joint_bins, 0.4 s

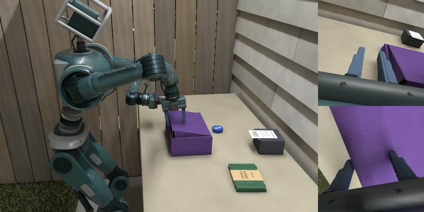R joints 113 22 -122 106 -83 61 -10, 443 -75 925, 14 0 -99, 99 -1 14, 68. L joints 68 41 -115 133 -28 -99 107, 441 139 941, 99 2 -15, 2 -100 0, 26. Torso joints 385. Base. Camera 261 -1345 1547, 7 92 -39, 100 -9 -1

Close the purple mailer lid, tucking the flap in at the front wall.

111 124 133 97 166 145 90 157 128 128 128 128 128 128 128 59 128 128 128 128
